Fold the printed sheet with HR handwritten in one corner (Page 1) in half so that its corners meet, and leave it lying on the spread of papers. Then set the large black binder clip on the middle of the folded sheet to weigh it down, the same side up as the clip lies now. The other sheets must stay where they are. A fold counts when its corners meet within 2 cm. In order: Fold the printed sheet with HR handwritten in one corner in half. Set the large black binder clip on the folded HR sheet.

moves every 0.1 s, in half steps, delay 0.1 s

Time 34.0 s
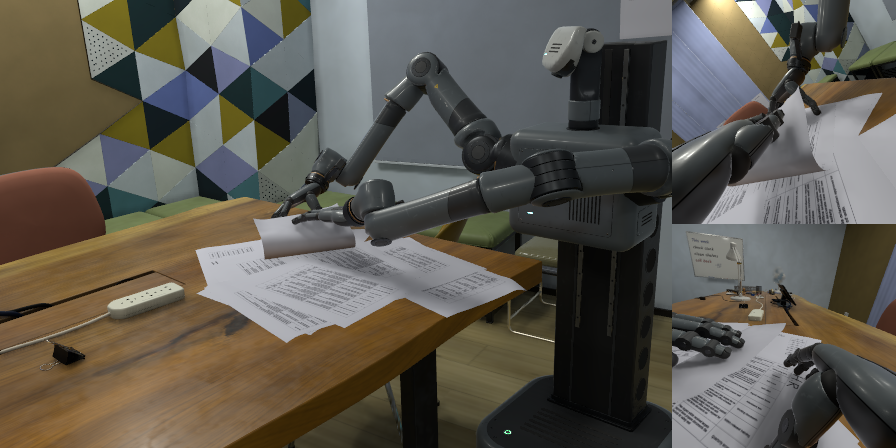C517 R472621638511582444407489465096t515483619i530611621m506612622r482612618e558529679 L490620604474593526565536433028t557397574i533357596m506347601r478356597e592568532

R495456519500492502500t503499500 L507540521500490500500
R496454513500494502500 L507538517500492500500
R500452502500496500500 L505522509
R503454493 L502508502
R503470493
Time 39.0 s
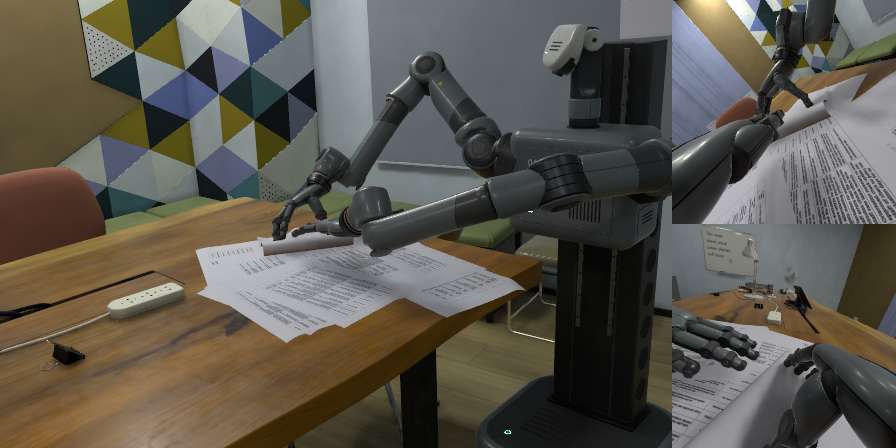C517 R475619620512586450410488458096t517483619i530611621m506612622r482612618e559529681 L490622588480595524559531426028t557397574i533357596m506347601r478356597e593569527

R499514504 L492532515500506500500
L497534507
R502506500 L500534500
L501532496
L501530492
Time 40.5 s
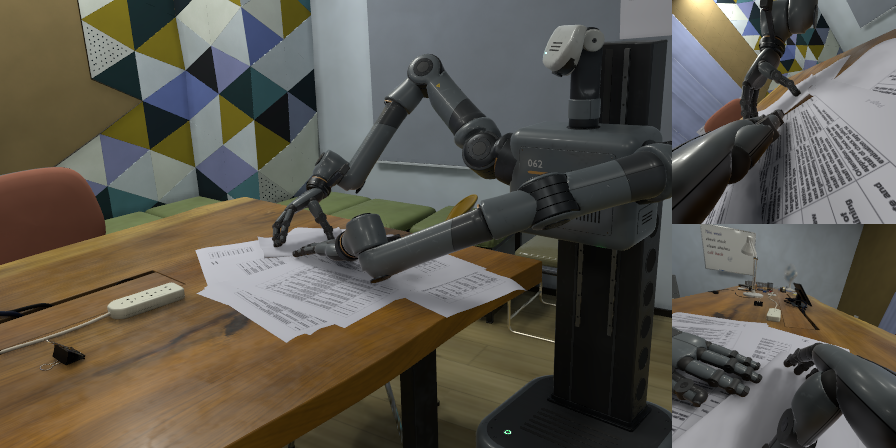C517 R475622620513586450410489459096t518482619i530611621m506612622r482612618e557531681 L488633588481595525556531423028t557397574i533357597m506348602r478356598e592580535

R502500500500500502500 L510418456500498500500i500499498m500499499r500499498
R502482498505500503500 L512426431500496500500i500499498m500498498r500500499
R501464494511500504500 L513448413500494498500
R502464488519506505500t501500501 L518460402
R506476483525512504500t502501501 L522466402500496500500
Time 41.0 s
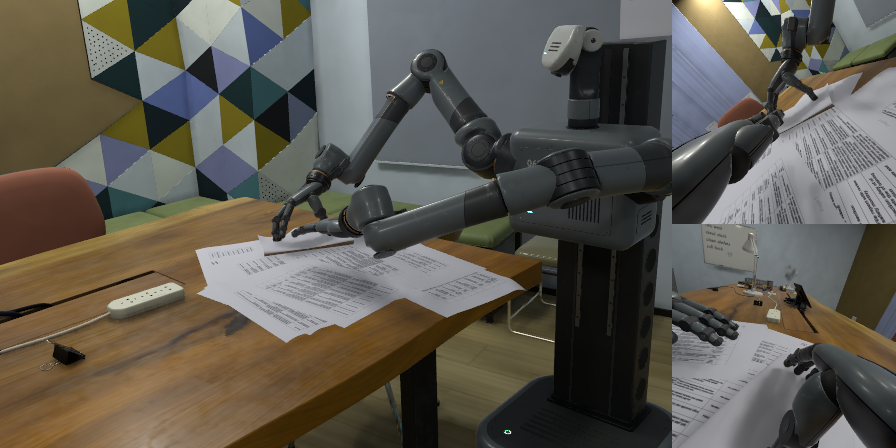C517 R475617620511589456409490459096t514481618i530611621m506612622r482612618e560528680 L491616571481595524558531425028t557397574i533358596m506347602r478356597e596567522

R506488483525514502500t503501501 L523474412500496500500
R504494483524516500500e506478475 L525480420500496500500
R501494482518514501500e500488484 L524482432
R500492484514510502500e497494490 L523482448500498498500
R501498492512508500500e493498493 L522486460500498498500
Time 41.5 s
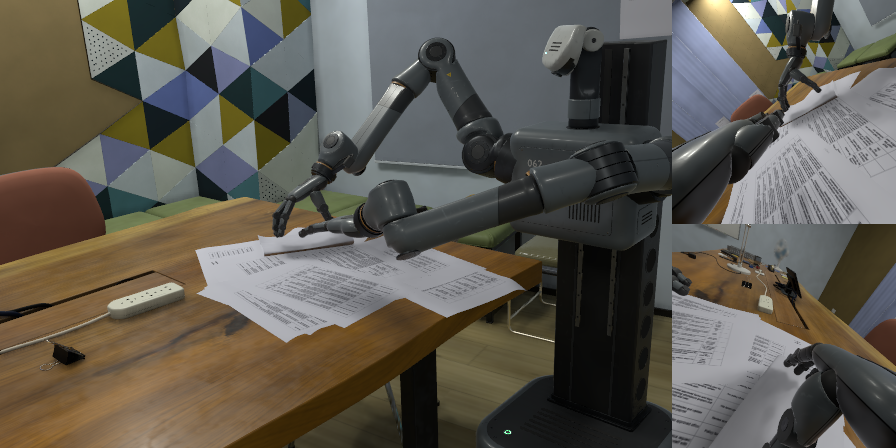C517 R475615616504596474405496469096t517482619i530611621m506612622r482612618e563521673 L497610550479595523561531427028t557397574i533358596m506347602r478356597e605562508

R502504500510508499500e493498493 L523486464500496500500
R500502500506506499500 L525484464500496500500
R500500498504502499500 L541476451502490498500
R502500498 L558468441503484495500
L544474455503486495500
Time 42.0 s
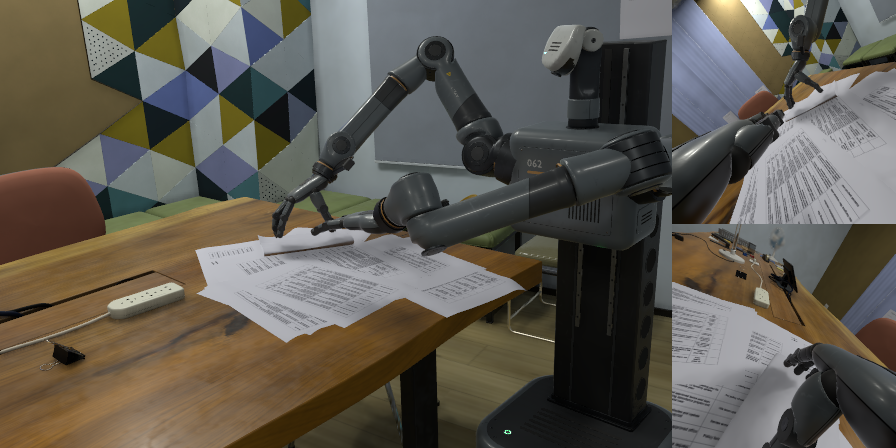C517 R475615616503598482404498474096t517482619i530611621m506612622r482612618e562520671 L506604537479595523566531432028t557397574i533358596m506347602r478356597e615557499

L518490483
L500500500
hold
hold
R499496496500500502500
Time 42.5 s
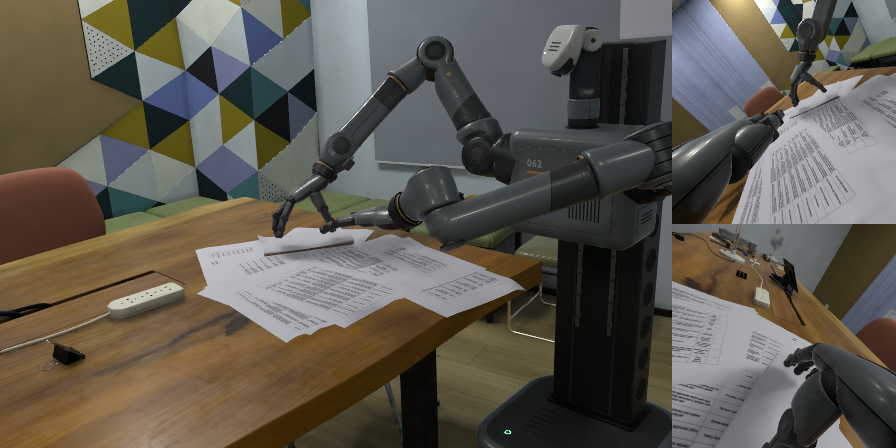C517 R475615616503598482404498474096t517482619i530611621m506612622r482612618e562520671 L510602533479595523569531435028t557397574i533358596m506347602r478356597e621553495

R494490485497498505500
R488482471494496511500 L500500500
R482468458488494518500
R478456449487492522500
R474448445488494526500
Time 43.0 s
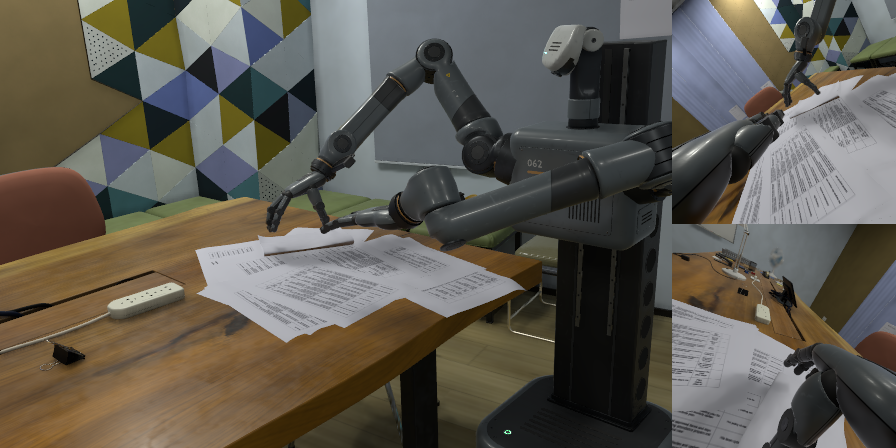C517 R472609608494597475405486471096t517482619i530611621m506612622r482612618e561521672 L511602533479595523569531435028t557397574i533358596m506347602r478356597e621553495

R470444448488500528500e491512509
R467442454492504529500e490518518
R469448470498510527500e487522520
R477458483505512521500e485522518
R485474494512516514500e484524516
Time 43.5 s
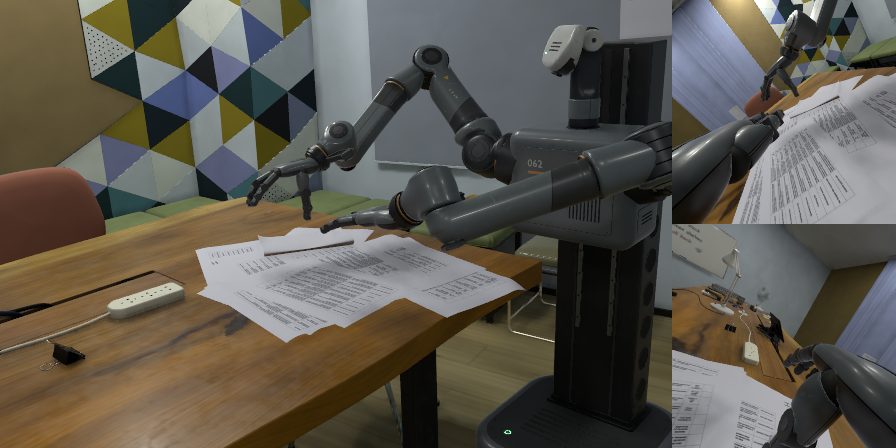C517 R462594596469590470411462474096t517482619i530611621m506612622r482612618e558525675 L511602533479595523569531435028t557397574i533358596m506347602r478356597e622553495

R496504515514520500500e486522514
R507534535516522486500e492516511
R517552544517522475500e493512509
R529560544518518471500e493512507
R538558539518514469500e495508505
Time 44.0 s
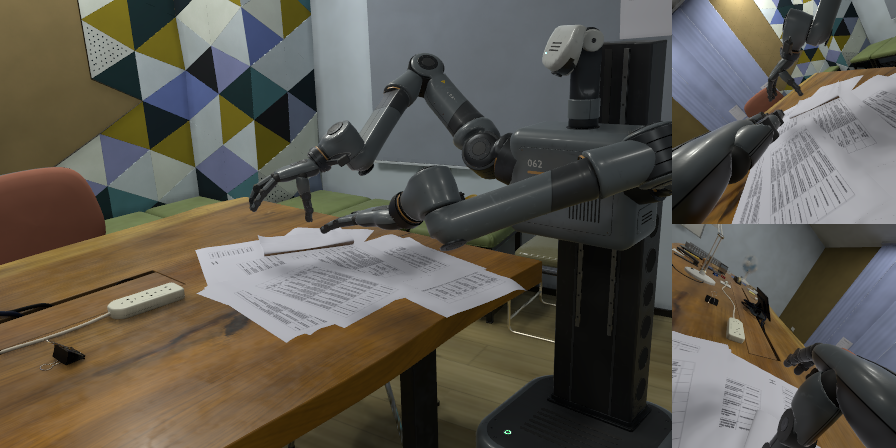C517 R464600603474596489405473485096t517482619i530611621m506612622r482612618e555530679 L511602533479595523569531435028t557397574i533358596m506347602r478356597e621553495

R541554532518510471500e494508503
R540544524516506473500e494508503
R533534517511502478500e494506503
R524522511508500485500
R513510504
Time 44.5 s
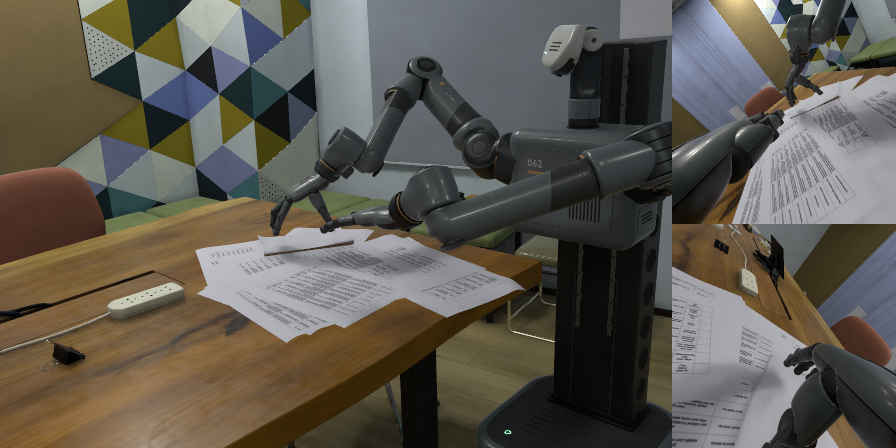C517 R475612611498600504401498489096t517482619i530611621m506612622r482612618e554532680 L511602533479595523569531435028t557397574i533358596m506347602r478356597e621553495

hold
hold
hold
hold
R500518502500502500500 L519492489502496500500
R498534502 L537484478502490500500
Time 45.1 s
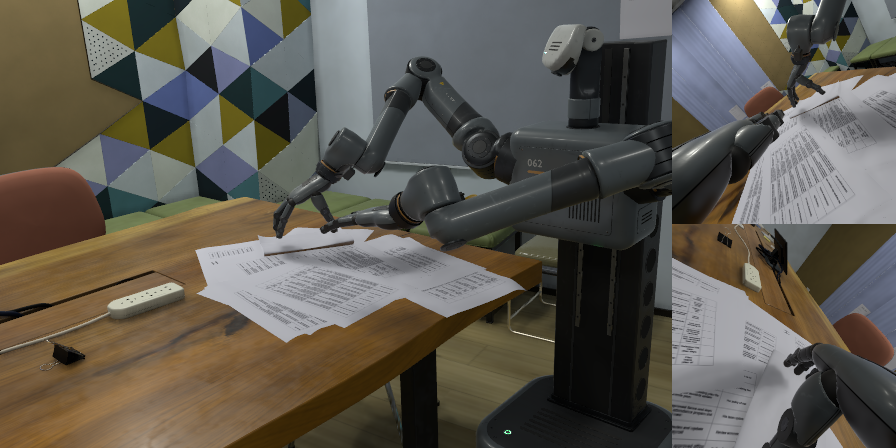C517 R476613611499600505401500489096t517482619i530611621m506612622r482612618e554532680 L511602533480595523570531435028t557397574i533358596m506347602r478356597e621553495

R500536500 L558474465502486498500
R502528498 L573468459503484495500
R503518492500494500500 L580464454505482495500
R505506481500488500500 L580464454505480495500
R510500470500480500500 L580466454505480495500
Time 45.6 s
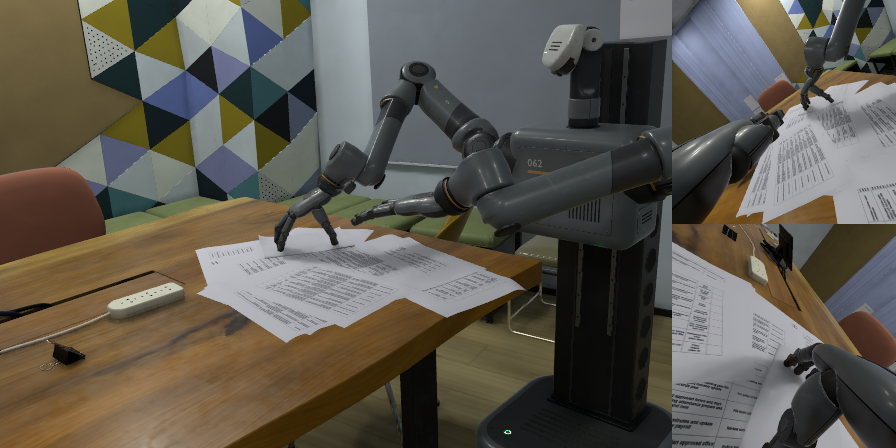C517 R476621610499600505401500487096t517482619i530611621m506612622r482612618e550534680 L529594522478595523579531448028t557397574i533358596m506347602r478356597e641545488

R512498460500474500500 L580466456503482493500
R513498454502470500500 L580466454503482493500e590468509
R513500450502468500500 L578466454505480493500
R513500450500466500500 L580464454505480493500
R513500452500466502500 L580466454503482495500
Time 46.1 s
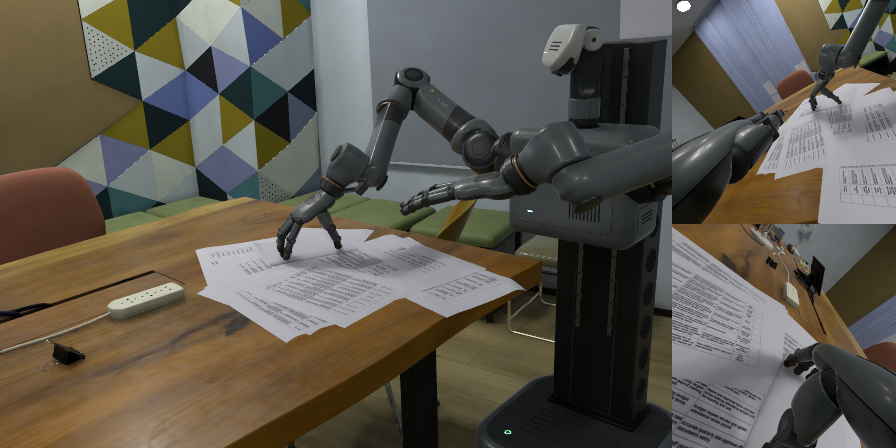C517 R479621598498600506408501461096t517482619i530611621m506612622r482612618e546538680 L551584510478595522589529465028t557397574i533358596m506347602r478356597e667538489

R514500456500468502500 L580466454503482495500
R511500464500474500500 L576466454505482493500
R505498479500486500500 L563472462503484493500
L545482473501490496500
L524490486502496498500
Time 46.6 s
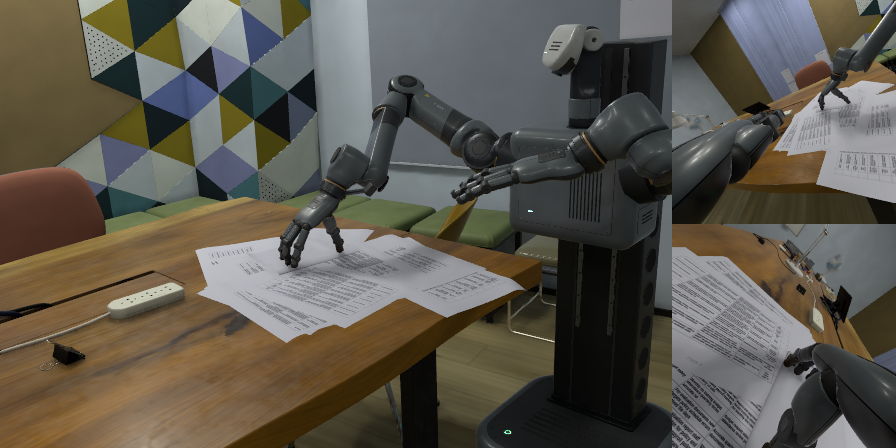C517 R482621589496600505419500441096t517482619i530611621m506612622r482612618e542542679 L570576498477595521595527482028t557397574i533358596m506347602r478356597e689539494

R498500500500500500500
L500500500500500498500
L498500500
hold
R502500500
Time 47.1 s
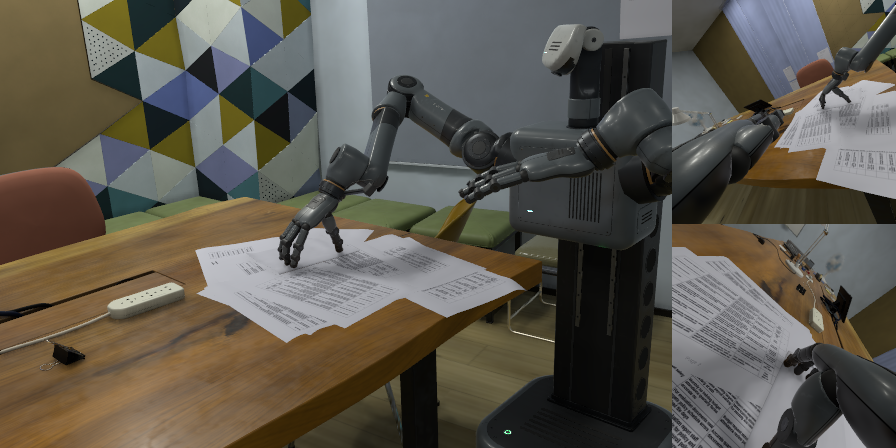C517 R482621589496600505419500441096t517482619i530611621m506612622r482612618e542542679 L572575497478595522595526483028t557397574i533358596m506347602r478356597e691540495

R502502498498498498500
R501504496498496498500
R502504486500490498500
R506502475500482500500
R509500464500474500500
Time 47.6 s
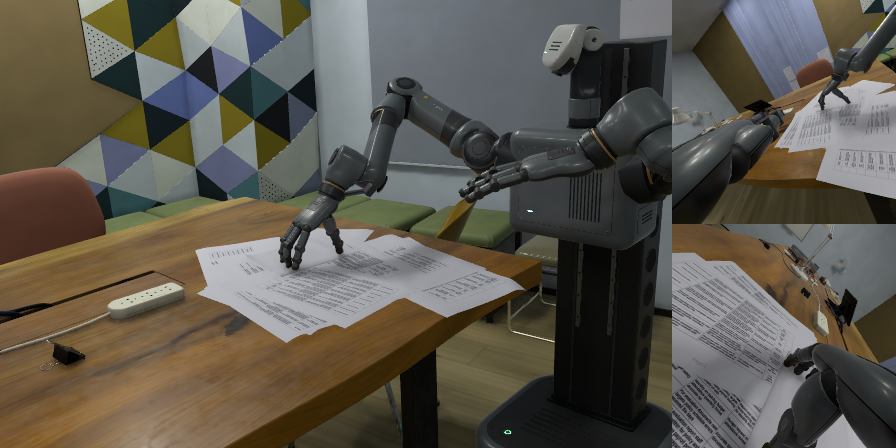C517 R482621587497600504423500437096t517482619i530611621m506612622r482612618e541544679 L572575497478595522595526483028t557397574i533358596m506347602r478356597e691539495

R510500458500468500500
R508500456500466500500
R508498456500466500500
R508498456500466500500
R508500456500466500500
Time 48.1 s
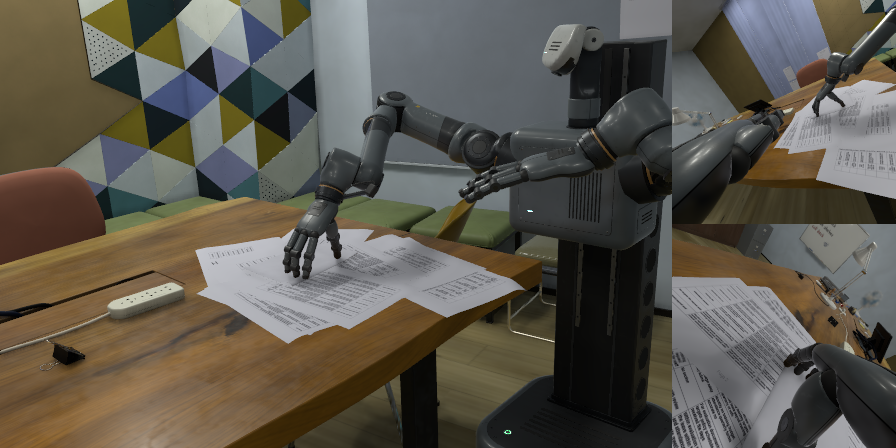C517 R485621575496600503446500416096t517482619i530611621m506612622r482612618e534552677 L572575497478595522595526483028t557397574i533358596m506347602r478356597e691539495

R505500463500470500500
R504500471500476500500
R502500484498486500500
R501500494
hold
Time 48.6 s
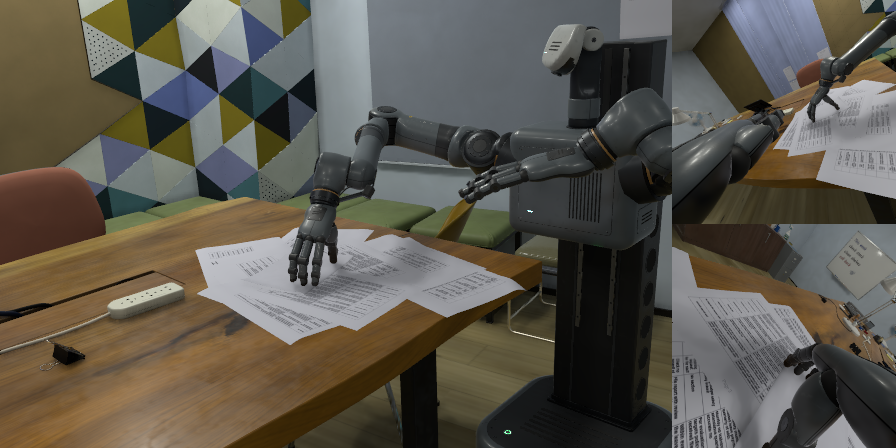C517 R486621567495600501465500406096t517482619i530611621m506612622r482612618e528560674 L572575497478595522595526483028t557397574i533358596m506347602r478356597e691539495

hold
R500498502
R500496500500498500500
R501496490500492500500
R501498478500484500500
R501500467500474500500
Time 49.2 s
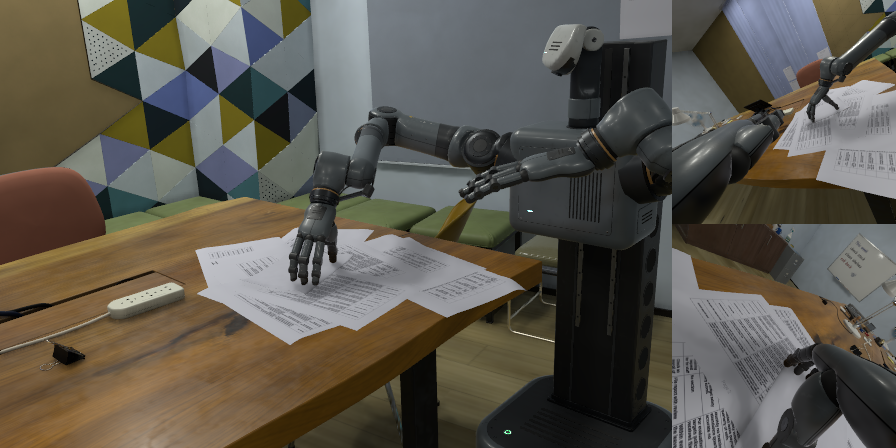C517 R486621566495600501467500405096t517482619i530611621m506612622r482612618e527561673 L572575498478595522595526483028t557397574i533358596m506347602r478356597e691539495

R502500461500468500500
R502500459500466500500
R500500460500466500500
R498500462500468500500
R499500466500474500500
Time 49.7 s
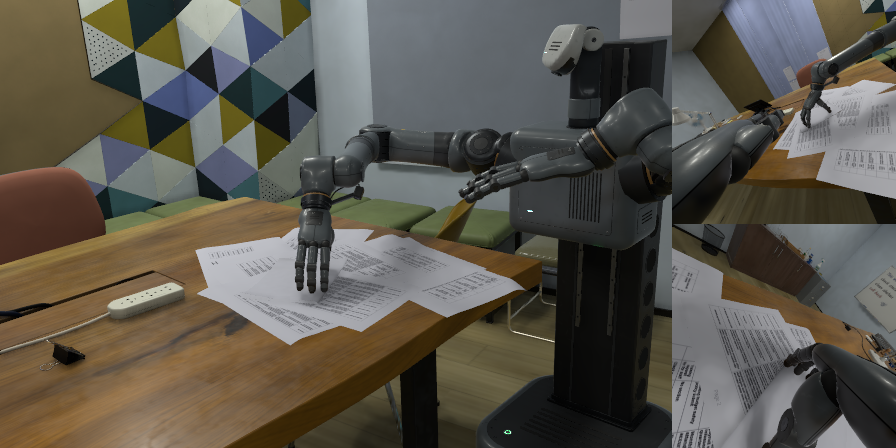C517 R486621556495600500496500400096t517482619i530611621m506612622r482612618e520571664 L572575497478595522595526483028t557397574i533358596m506347602r478356597e691539495

R499500480500484500500
hold
hold
hold
hold
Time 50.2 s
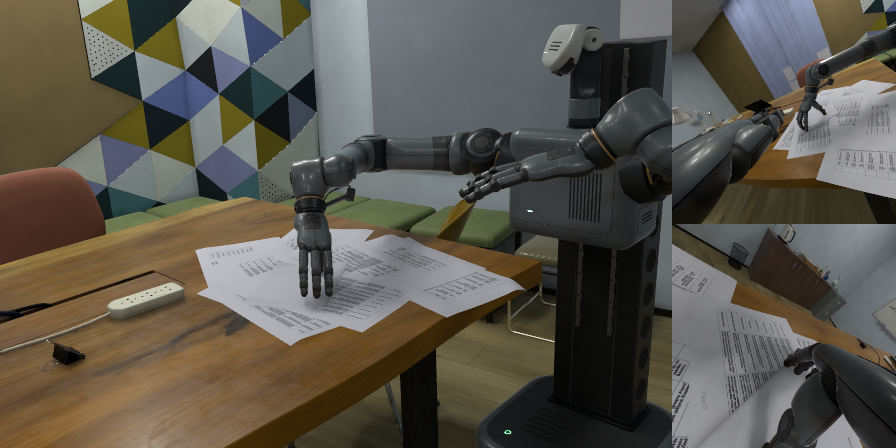C517 R486621551495600499509500400096t517482619i530611621m506612622r482612618e518575659 L572575497478595522595526483028t557397574i533358596m506347602r478356597e691539495

hold
L484512504498502500500
L465528509496504503500
R500500500 L443546514497506505500
R500498500 L432558516495506505500
R500490500 L428566519493506505500
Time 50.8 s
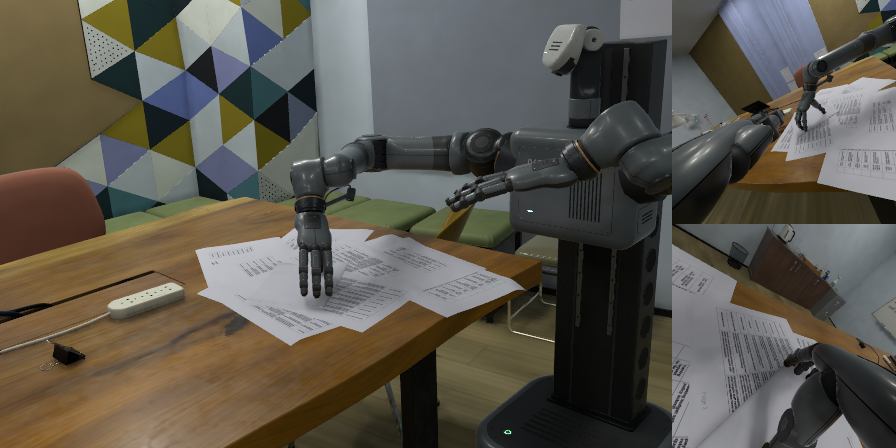C517 R486621551495600499509500400096t517482619i530611621m506612622r482612618e518575659 L565581499477595521594527480028t557397574i533358596m506347602r478356597e685539492

R500482500 L430568520493506505500
R500476500500504500500 L434572520493508507500
R502476500500510498500 L436574518493508507500
R502484502500520498500e506478511 L438576517493506507500
R503492506500528500500e509476517 L440578517493506505500
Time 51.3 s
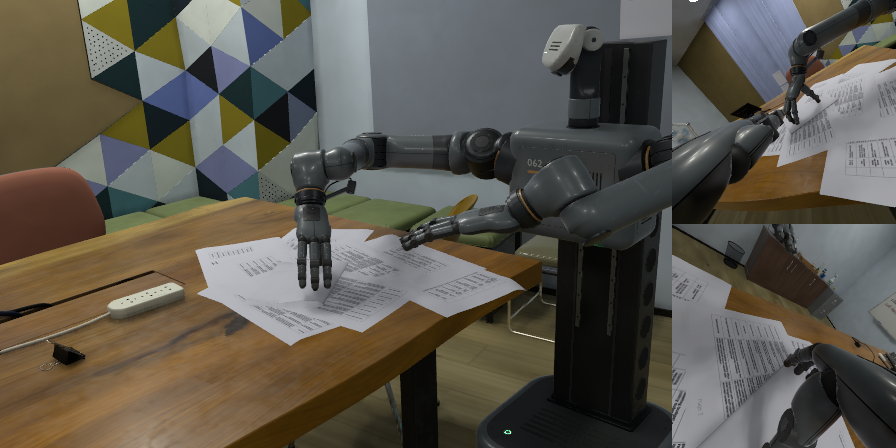C517 R486616551495600499505500400096t517482619i530611621m506612622r482612618e518574659 L546600504474595516591529471028t557397574i533358596m506347602r478356597e665544486

R503496508500530500500e509488519 L442580517495506505500
R505498509500530500500e509490517 L446582516497506505500
R506500511500528500500e508486515 L450584515498506502500
R506502511500526498500 L456584515498504502500
R503512508500518500500 L473564508498502502500
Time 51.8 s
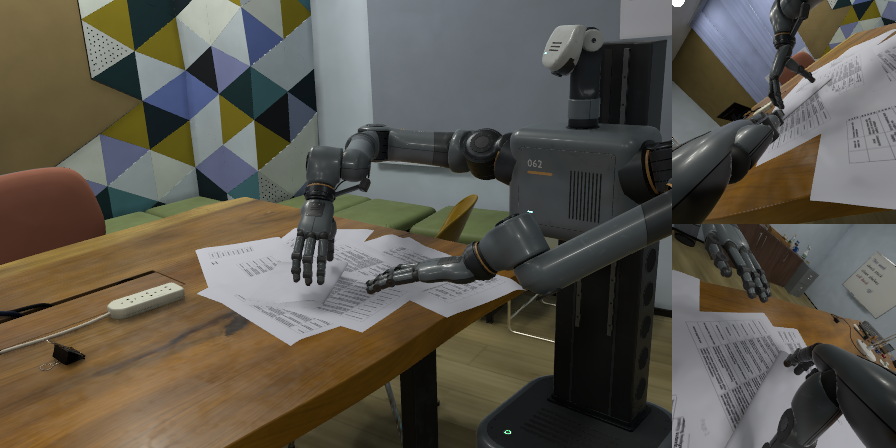C517 R487615554495600501478500402096t517482619i530611621m506612622r482612618e520569664 L530623509473595515588530464028t557397574i533358596m506347602r478356597e647558483

R503524504500506500500 L492544503
R500526500 L500530500
R500524498 L502522498
R493516493 L500514498
R482506485 L500506500m500501501
